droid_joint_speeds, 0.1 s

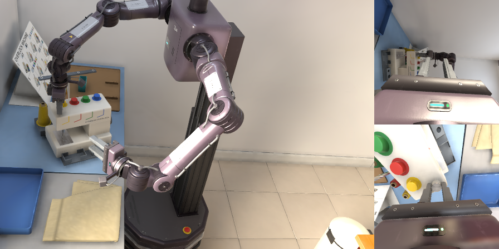R joints 86 -5 -107 45 -76 8 150, 576 13 237, 0 -1 -100, 14 99 -1, 25. L joints 65 86 -114 82 55 57 7, 486 395 379, 56 -83 0, 0 -1 100, 32. Torso joints 873. Base. Camera 627 1388 1282, -33 -72 -61, -94 28 18

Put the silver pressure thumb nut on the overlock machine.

[0.07, 0.00, -0.16, 0.08, 0.09, 0.14, -0.82, 0.64, 0.00, 0.00, 0.00, 0.00, 0.00, 0.00, 0.00, 0.71, 0.000, 0.000, 0.000, 0.00]
